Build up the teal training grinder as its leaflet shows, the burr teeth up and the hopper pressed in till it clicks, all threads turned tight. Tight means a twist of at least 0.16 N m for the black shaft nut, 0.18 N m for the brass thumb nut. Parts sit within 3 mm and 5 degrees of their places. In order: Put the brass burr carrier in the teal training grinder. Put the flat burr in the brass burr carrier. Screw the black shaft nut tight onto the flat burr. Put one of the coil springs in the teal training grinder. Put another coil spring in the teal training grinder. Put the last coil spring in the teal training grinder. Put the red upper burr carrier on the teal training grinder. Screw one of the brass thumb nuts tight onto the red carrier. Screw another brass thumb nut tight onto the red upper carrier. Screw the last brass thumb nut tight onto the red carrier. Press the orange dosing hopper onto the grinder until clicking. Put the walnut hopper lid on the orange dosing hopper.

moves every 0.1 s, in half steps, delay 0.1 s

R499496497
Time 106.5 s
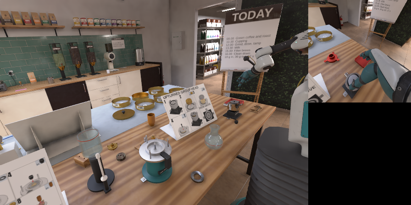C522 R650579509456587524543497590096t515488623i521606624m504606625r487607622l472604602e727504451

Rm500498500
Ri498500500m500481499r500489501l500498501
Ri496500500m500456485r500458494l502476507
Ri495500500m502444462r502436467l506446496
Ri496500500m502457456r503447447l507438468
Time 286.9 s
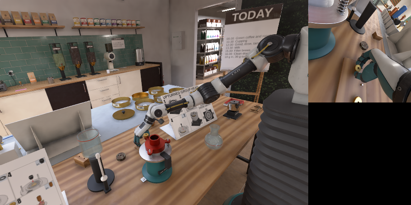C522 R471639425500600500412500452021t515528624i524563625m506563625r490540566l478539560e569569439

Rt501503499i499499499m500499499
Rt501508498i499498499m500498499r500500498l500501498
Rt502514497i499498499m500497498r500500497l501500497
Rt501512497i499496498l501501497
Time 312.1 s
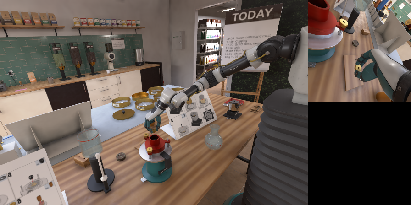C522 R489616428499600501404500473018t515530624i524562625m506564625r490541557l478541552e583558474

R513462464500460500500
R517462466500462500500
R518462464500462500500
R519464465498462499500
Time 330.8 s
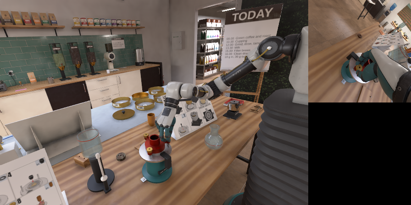C522 R507601386500600500441500419015t511534623i524561624m506566625r490543556l478542551e580572455

R494496498499516502500t511530486i497490497m500482494
R493496502502506501500t493516494m500483494
Rt492508498i499490497
Rt492509497i499488496m499487494
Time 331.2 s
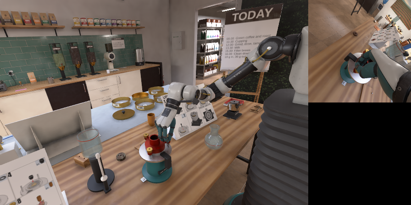C522 R506601385500600499433499426000t527553616i522560624m506559624r490543556l478542551e582574453

R504496501500500500500t493510495i499487495m499486494
Rt493510495
Rt493511494i499486495
Rm499486493
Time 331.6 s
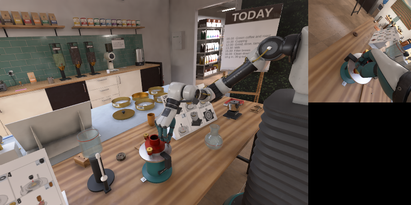C522 R506601384500600498433499426000t526554617i523560624m506558624r490543556l478542551e581575452

hold
R505498508t495508497i498487496m499488494
R506498513502502501500t493494503i499495499m500496498r500498504l500500502
R505498515504502501500t490477506i499505501m501506500r501496505l501497505
Rt489471507i500508501m501509501r500498505l501498505
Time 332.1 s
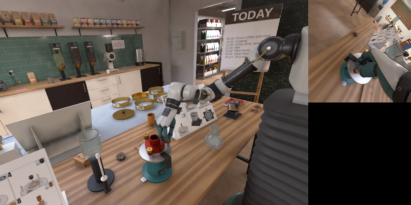C522 R506601384500600498433499426000t526554617i524561625m505559625r490543557l478542552e582574453

Rt487467507m501508500l500499503
Rt486466507r500500502l500500502
R500508513t484465506i500501500m500501500r500500502l500500502
Rt482464506r500500502
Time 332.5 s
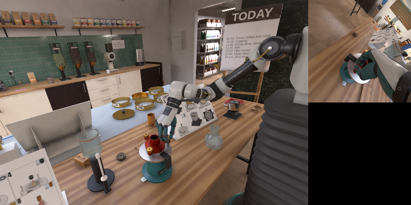C522 R507599384499600498433498426009t525544618i524568626m507568625r490540562l478540556e582574453

Rt480462505r500500502l500500502
Rt478462504i500499499r500500502
R501502509500486500500t492491500r500500502
R504494501502460501500t506514501l501500501
